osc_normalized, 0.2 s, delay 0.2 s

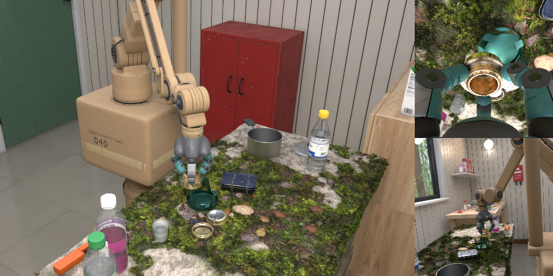R 323 476 913, 0 -1 -100, -5 100 -1, 49, tips 0 -33 120, 31 18 121, -30 18 121. Camera 1204 1071 1550, -76 -47 -45, -54 84 2

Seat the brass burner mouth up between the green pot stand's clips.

[-0.018, 0.019, -0.086, 0.000, 0.000, 0.000, 0.48, 0.000, 0.000, 0.000, 0.000, 0.000, 0.000, 0.000, 0.000, 0.000]
